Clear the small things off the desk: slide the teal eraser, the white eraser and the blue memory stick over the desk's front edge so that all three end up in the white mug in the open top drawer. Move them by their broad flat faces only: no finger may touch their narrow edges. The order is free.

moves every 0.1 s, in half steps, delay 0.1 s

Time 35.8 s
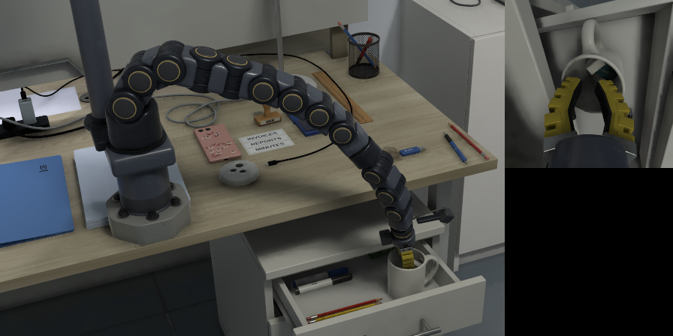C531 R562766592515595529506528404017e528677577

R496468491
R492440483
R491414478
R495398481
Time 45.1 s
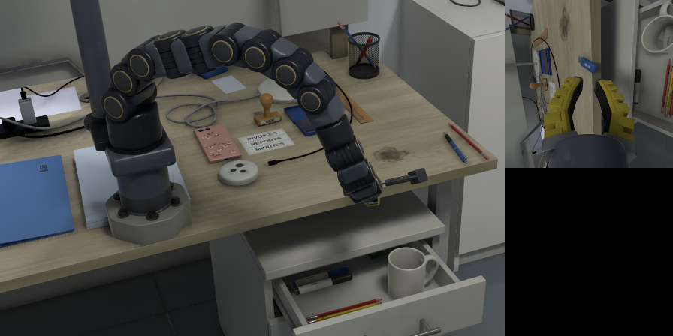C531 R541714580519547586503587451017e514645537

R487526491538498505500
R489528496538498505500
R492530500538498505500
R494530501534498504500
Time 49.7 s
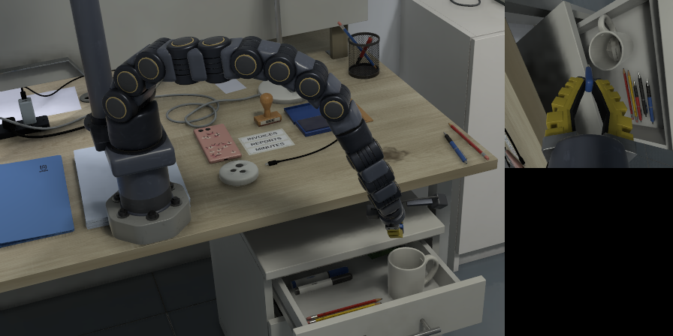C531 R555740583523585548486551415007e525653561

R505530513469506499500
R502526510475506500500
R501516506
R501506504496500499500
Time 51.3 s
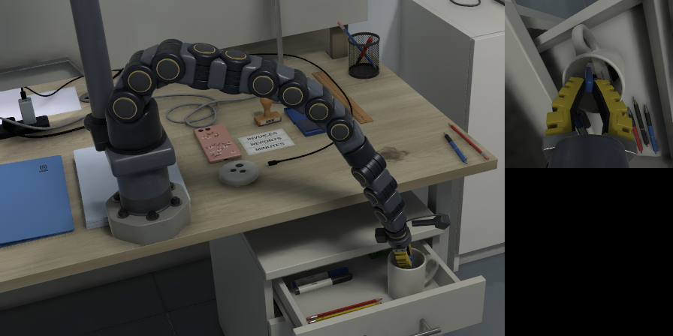C531 R562767592525593528483532407007e527677578

hold
hold
R498500500500500500506
hold
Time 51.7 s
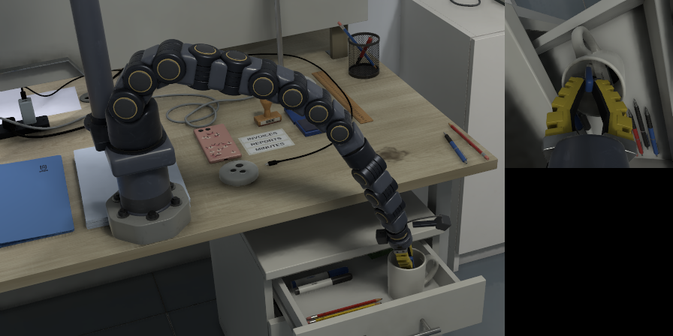C531 R562767592525593528483532407008e527677578

R500500500
hold
R500496500
R494476493
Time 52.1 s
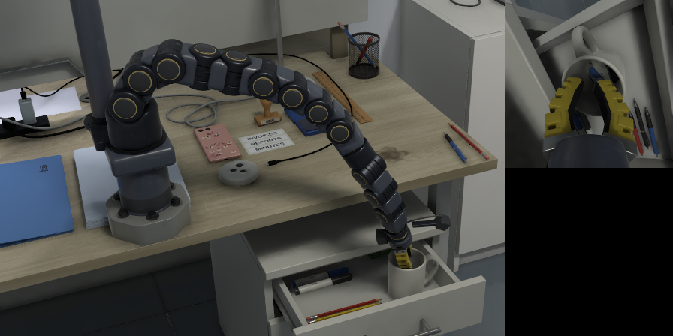C531 R562767592525593528483532407014e527676578

R488452486
R483426479
R476420477e493414469
R485446481
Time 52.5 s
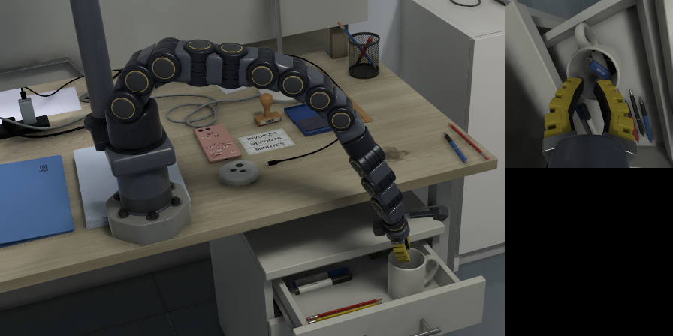C531 R558753588526593528483533407014e527661573

R493480489
R496500501
hold
hold
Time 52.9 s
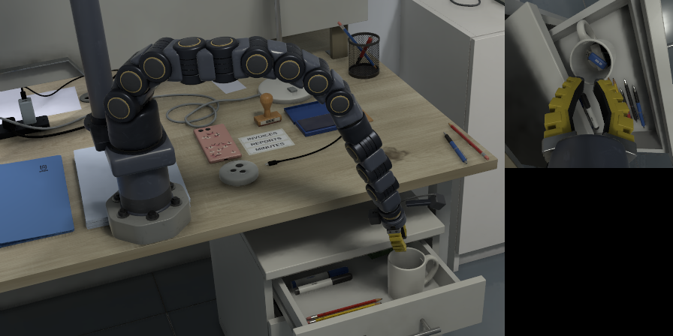C531 R557751587525593528483532407014e526659572

hold
R498478482500500500540
R496454466500500500540
R497430462500500500540
R499416471500500500540
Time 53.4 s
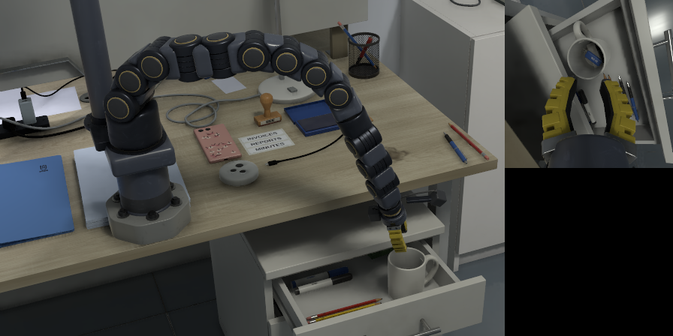C531 R557742582526593527483532407053e525650568

R500408484500500502534
R506404492
R508404498
R505408503
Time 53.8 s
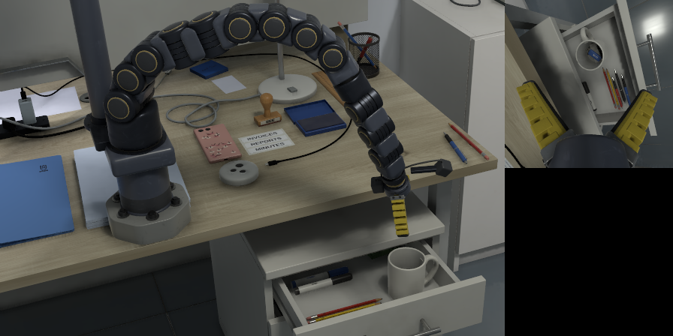C531 R558722579525593527482532407088e523632569

R505420503
R506438501
R502468501
hold
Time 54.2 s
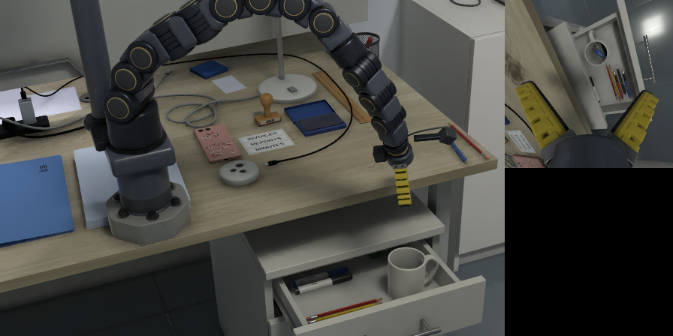C531 R559708580525593527482532407088e520621571

hold
hold
hold
hold
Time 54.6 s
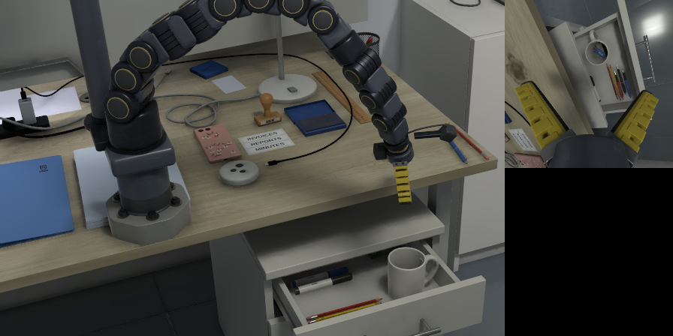C531 R559708580525593528482532407088e520621571

hold
hold
hold
hold
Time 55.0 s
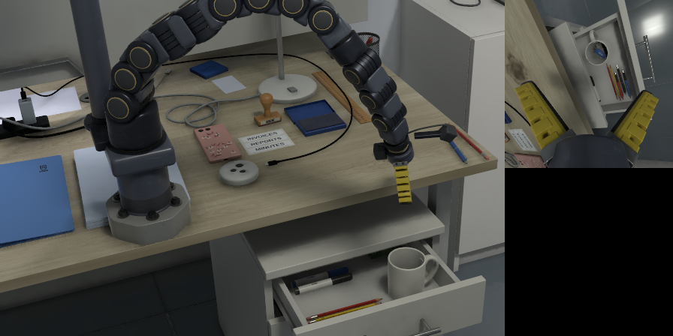C531 R559708580525593528482532407088e520621571

done
